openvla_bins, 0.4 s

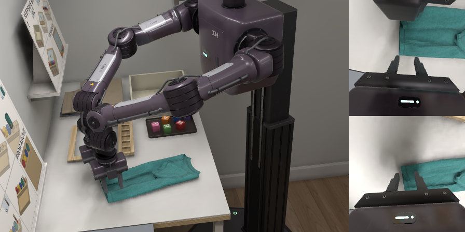R -253 203 1713, 14 87 47, 93 -28 24, 41. L -203 236 1609, 7 79 60, 93 -27 24, 40. Base. Camera 1096, -5 -85 -52

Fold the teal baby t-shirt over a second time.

129 134 130 128 128 127 95 117 145 148 129 128 125 94 128 128 128
